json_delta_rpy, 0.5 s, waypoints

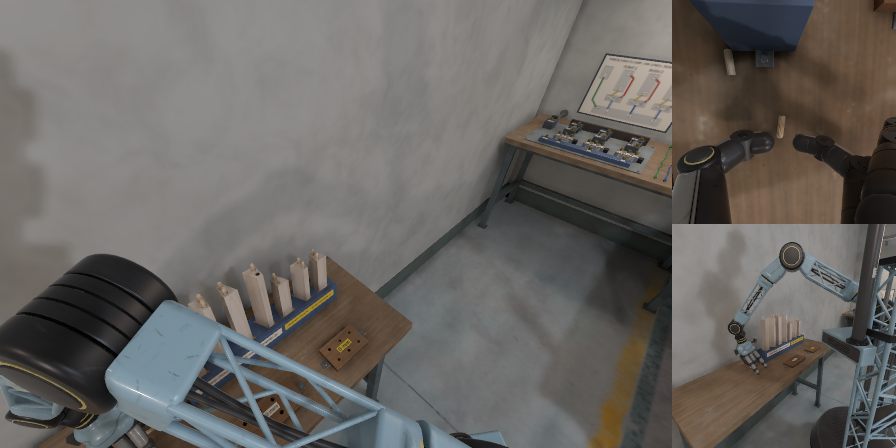R 341 634 25, 6 -22 -97, -85 -52 7, 21, tips 0 -24 159, 30 125 157, 0 21 160, -30 118 163. Base. Camera 25 193 908, 76 -10 -64, -13 -99 0

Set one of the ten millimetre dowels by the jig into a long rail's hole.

{"arm": {"position": {"x": 10.0, "y": -15.7, "z": 18.4}, "rotation": {"roll": 10.7, "pitch": 5.6, "yaw": -0.2}, "grip": 0.13, "thumb": {"thumb_x": 0.0, "thumb_y": 1.0, "thumb_z": -1.0}, "index": {"index_x": 0.0, "index_y": -0.1, "index_z": 0.1}, "middle": {"middle_x": 0.0, "middle_y": 0.1, "middle_z": -0.1}, "ring": {"ring_x": 0.0, "ring_y": 3.6, "ring_z": -3.5}}, "base": {"forward": 0.1, "left": 0.0, "turn_left": 0.0}}
